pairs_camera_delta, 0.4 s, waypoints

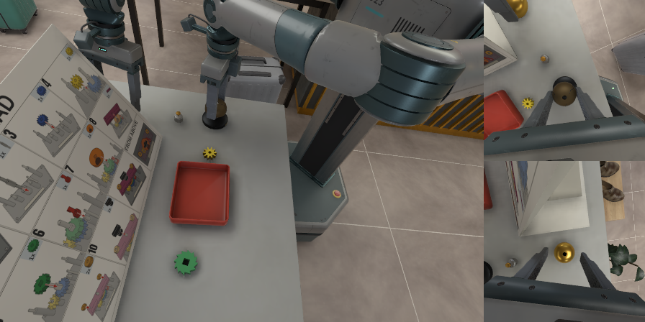R -319 -152 667, -20 67 72, -94 -34 5, 82. L -70 -150 695, -16 55 82, 29 -77 57, 59. Base. Camera 553, 16 -56 -81

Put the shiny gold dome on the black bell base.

R: position x=-6 y=+16 z=+25 rotation rx=-0.7 ry=+0.4 rz=+0.1 | L: position x=+1 y=+22 z=-67 rotation rx=+1.3 ry=-4.9 rz=-7.3 grip=-8
